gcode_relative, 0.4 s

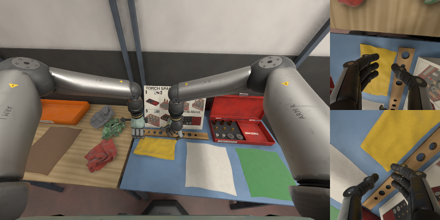R 500 -57 86, -10 -2 -99, 77 63 -9, 28, tips 0 -24 145, 23 22 147, 0 22 146, -23 22 147. L 516 151 86, -11 1 -99, 99 -8 -11, 28, tips 0 24 145, 23 -22 147, 0 -22 146, -23 -22 146. Base. Head 0 45. Camera 138 1 673, 70 0 -71, 0 -100 0

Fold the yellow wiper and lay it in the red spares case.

T1 G91 G1 X-8.6 Y3.5 Z3.7 A0.7 B-1.3 C14.3 S28.7
T2 G91 G1 X-9.6 Y0.7 Z2.5 A0.0 B-1.3 C-0.4 S27.5
